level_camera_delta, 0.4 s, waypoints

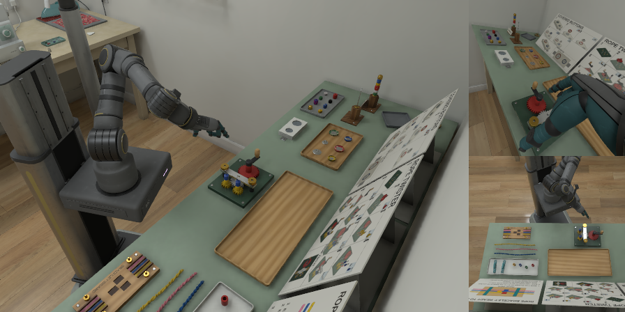R -70 634 850, 4 91 42, 100 -1 -7, 61, tips 13 -11 103, 13 89 104, 6 37 62. Base. Camera 826, 0 65 76, 100 0 0

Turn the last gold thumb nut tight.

done
